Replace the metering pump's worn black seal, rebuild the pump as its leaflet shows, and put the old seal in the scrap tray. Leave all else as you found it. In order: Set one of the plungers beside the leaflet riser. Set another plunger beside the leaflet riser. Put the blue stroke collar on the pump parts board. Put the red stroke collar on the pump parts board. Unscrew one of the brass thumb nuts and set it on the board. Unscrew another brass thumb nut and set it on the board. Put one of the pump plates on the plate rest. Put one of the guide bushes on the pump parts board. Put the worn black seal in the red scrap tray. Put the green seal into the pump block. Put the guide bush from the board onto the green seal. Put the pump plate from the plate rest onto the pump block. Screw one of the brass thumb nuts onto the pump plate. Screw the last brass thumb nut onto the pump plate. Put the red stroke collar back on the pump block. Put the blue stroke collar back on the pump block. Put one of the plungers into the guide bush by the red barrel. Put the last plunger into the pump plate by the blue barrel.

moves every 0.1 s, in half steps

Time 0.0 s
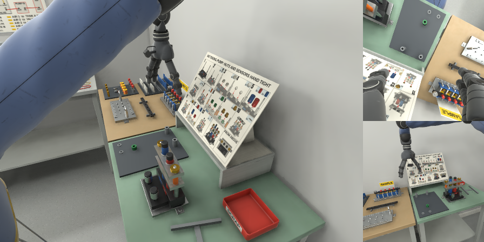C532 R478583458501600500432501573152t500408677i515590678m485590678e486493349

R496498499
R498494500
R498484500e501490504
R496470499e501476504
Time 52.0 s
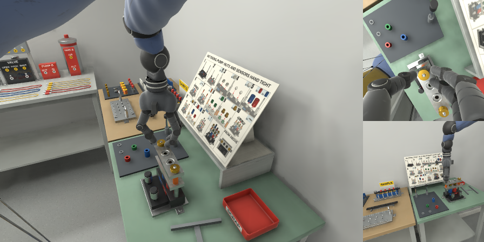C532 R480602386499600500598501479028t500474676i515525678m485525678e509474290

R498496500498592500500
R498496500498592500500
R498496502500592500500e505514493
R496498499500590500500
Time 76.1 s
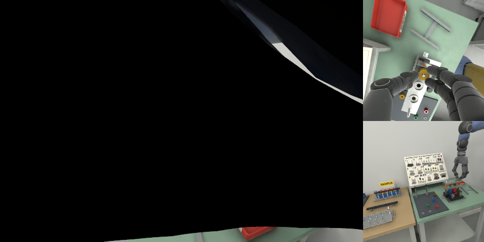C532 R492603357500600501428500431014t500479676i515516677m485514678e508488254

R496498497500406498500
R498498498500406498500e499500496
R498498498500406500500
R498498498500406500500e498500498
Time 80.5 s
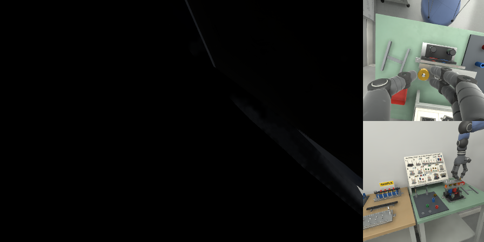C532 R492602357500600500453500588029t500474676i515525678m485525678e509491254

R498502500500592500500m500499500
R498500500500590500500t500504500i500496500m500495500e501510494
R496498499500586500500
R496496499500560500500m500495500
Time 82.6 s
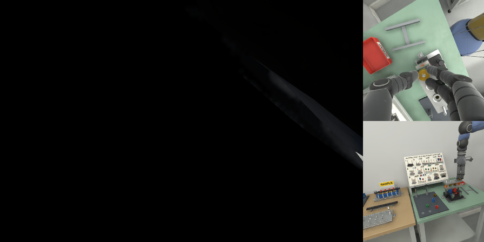C532 R493603357500600500400500506015t500478675i515516677m485515677e508489254

R496498499500408498500
R496498499500408500500e499504494
R496498499500410500500
R498496500500410500500e498498498
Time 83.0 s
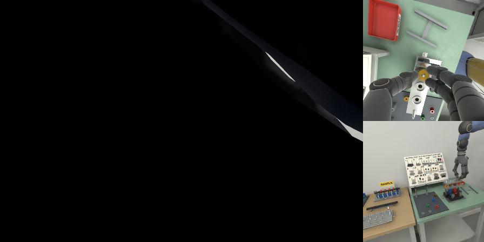C532 R492603357500600500420500440015t500478675i515516677m485515677e508489254

R498498500500408500500
R498498500502408498500e497500493
R498498500502408498500
R498498500500408500500e499500496
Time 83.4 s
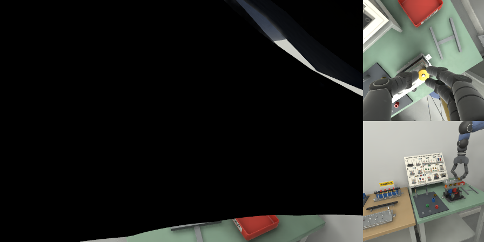C532 R492603357500600500479500402015t500478675i515516677m485515677e508488254

R498498500500408500500
R498498500500410498500e499498496
R498498500500410498500
R498498502500408500500e500500498
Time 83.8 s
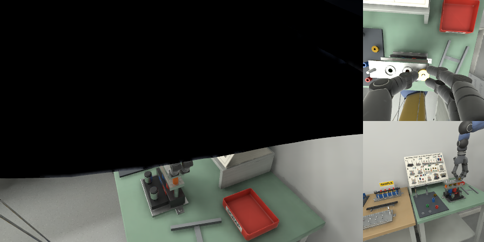C532 R492603357500600500547500412015t500478675i515516677m485515677e508487255

R498498502500408500500
R498498502502408500500e497498495
R498498502502408500500
R498498500500410498500t500507498i500496499m500494498
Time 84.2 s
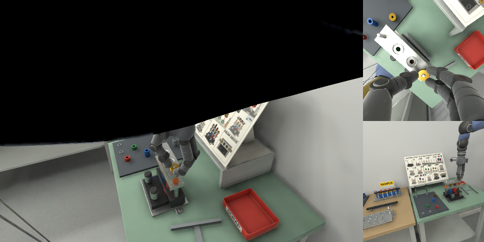C532 R493603357499600500593501463015t500478675i515516677m485515677e507486255

R498498502500410498500t500502500i500499500m500498500e500498498
R496498501500422500500t500499500i500501500m500501500
R496498501500458500500t500498500i500502500m500502500
R498498502500488500500t500497500i500503500m500503500
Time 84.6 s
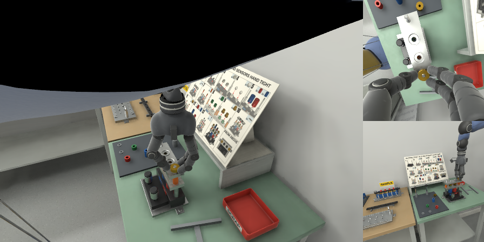C532 R493603357500600500600500507019t500476676i515518677m485517678e507485255

Rt500497500
R496498499
Rt500500499i500504500m500504500
Rt500501500i500504500m500506500
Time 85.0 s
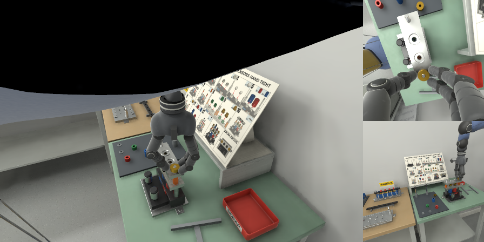C532 R492603357500600500600500507024t500474675i515521678m485520678e507485255

R498494500500526500500t500501501i500504500
R498492500500564500500t500500501e497504491
R496492501500586500500i500502500m500502500e499504494
R496494501500590500500e501510496
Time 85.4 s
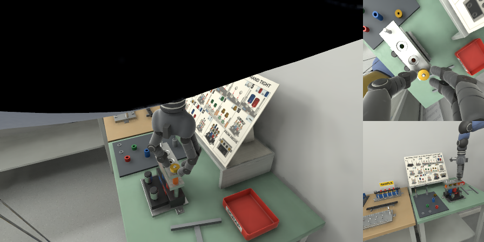C532 R492602357500600500591500459028t500474676i515524678m485524678e507485255

R496496499498590500500
R498498500498592500500e501508492
R498498502500592500500
R496496501500590500500
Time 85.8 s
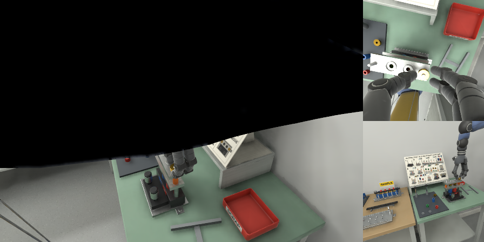C532 R493602357500600500543500410028t500474676i515525678m485525678e507486254

R496496499500592500500e499506494
R496498499500592500500
R496498501498590500500
R498498500498590500500e503510496
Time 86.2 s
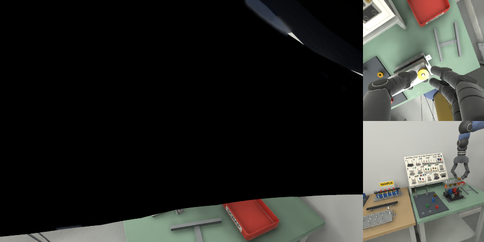C532 R492602357500600500474500403028t500474676i515525678m485525678e508487254

R498496502500592500500
R496496499500592500500e499506494
R496498499498592500500
R498496502498590500500
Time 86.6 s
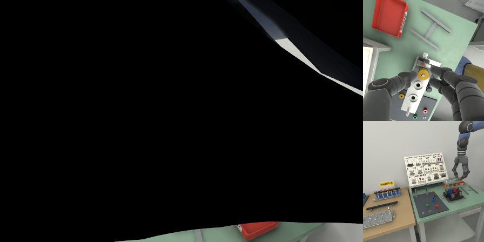C532 R492602357500600500417500444028t500474676i515525678m485525678e508488254

R498498502500590500500e501510494
R498498500500592500500
R496496499500592500500e501508494
R496496499500590500500
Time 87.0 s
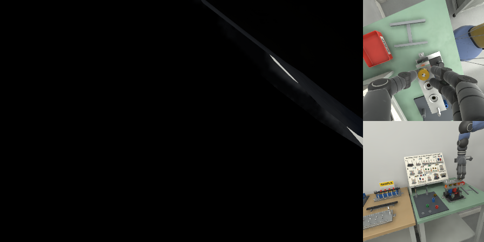C532 R493602357500600500401500511028t500474676i515525678m485525678e508489254

R496498501500590500500e501508496
R496498501500592502500
R498496500500592502500e499508492
R498498500498592500500
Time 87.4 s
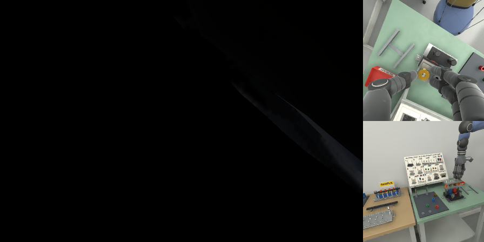C532 R493602357500600500431500573028t500474676i515525678m485525678e508490253

R496498499498592500500
R496500499500590500500e501512496
R498502500500590500500t500501500i500499500m500499500
R498500500500590500500t500504500i500496500m500495500e501510496
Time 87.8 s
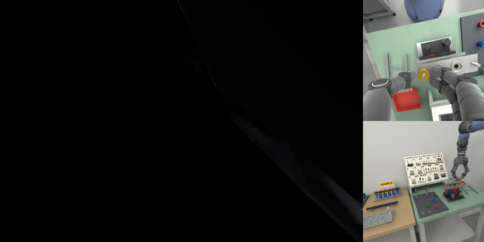C532 R493603357500600500494500600028t500475676i515525678m485525678e509491254

R496498499500588500500
R496496501500562500500t500504500i500496500m500495500
R496498501500526500500t500499500i500496500m500495500
Rt500498500i500496500m500495500
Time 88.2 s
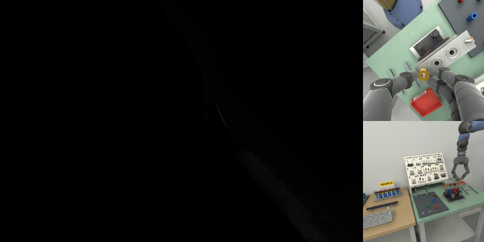C532 R492603357500600500531500595020t500476677i515520678m485518678e509492254

Ri500496500m500495500
Ri500496500m500499500
Ri500496500m500501500
R498496500500488500500i500496500e497498493
R496498499500454500500t500504499i500498499m500496499
